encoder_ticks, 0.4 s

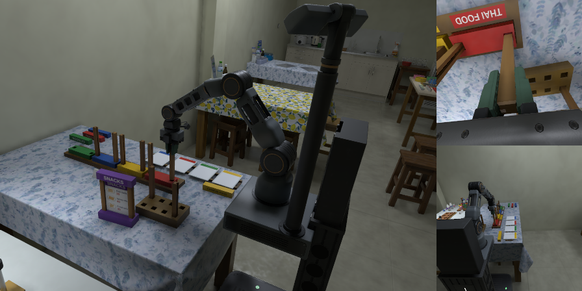R joints 4 34 93 0 53 86, 551 -31 205, -1 0 -100, -100 -1 1, 17. Torso joints 553. Base. Camera -141 1045 839, 36 -83 -42, -90 -43 8
2089,2432,3110,2048,2656,3026,17,553,0,0,2048

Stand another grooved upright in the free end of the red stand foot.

2089,2455,3120,2048,2623,3027,0,553,0,0,2048
